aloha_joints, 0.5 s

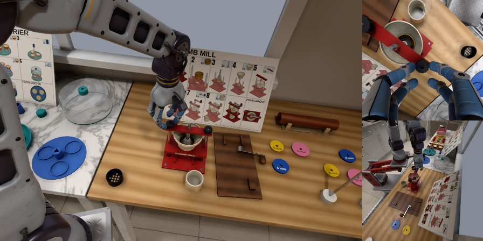R joints 51 9 118 0 53 -160, 574 -335 192, 0 0 -100, -33 95 0, 23, tips 18 -20 148, 18 20 147, -18 18 147, -18 -17 147. Torso joints 345. Base. Camera 126 -239 708, 63 -20 -75, -23 -97 7
[0.889, 0.156, 2.060, -0.004, 0.924, -2.788, 0.19, 0.018, -0.020, 0.148, 0.018, 0.020, 0.147, -0.018, 0.018, 0.147, -0.018, -0.017, 0.147, 0.345, 0.000, 0.000, 0.000]

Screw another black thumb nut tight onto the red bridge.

[0.924, 0.182, 2.026, -0.004, 0.934, -1.693, 0.04, 0.018, 0.008, 0.134, 0.018, -0.016, 0.128, -0.018, -0.014, 0.130, -0.018, 0.015, 0.130, 0.345, 0.000, 0.000, 0.001]
